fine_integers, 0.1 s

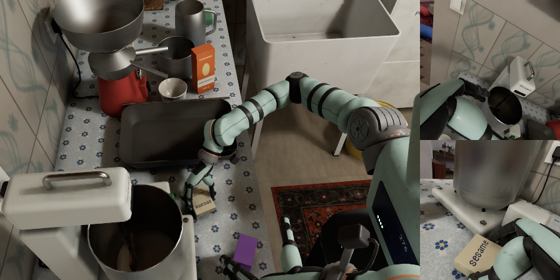R 502 -226 26, -15 48 -86, 93 36 4, 54, tips 13 7 105, 18 75 107, 4 73 105. L 443 84 463, 20 -89 -40, -85 -37 39, 81, tips 13 10 103, 18 -89 104, 3 -89 105. Camera 525 281 950, -6 -62 -79, -100 9 0
50171,-22563,2604,-15108,-22300,-4604,5404,1346,730,10461,1750,7452,10715,355,7337,10520,44318,8395,46321,18800,-9202,8540,8060,1268,1025,10333,1784,-8896,10429,339,-8945,10527

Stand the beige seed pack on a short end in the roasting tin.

50125,-22551,6118,-15168,-22698,-4454,3940,1344,2638,10179,1737,6764,10710,355,6037,10320,44296,8422,46329,18804,-9214,8545,8060,1268,1025,10334,1784,-8896,10429,339,-8945,10527
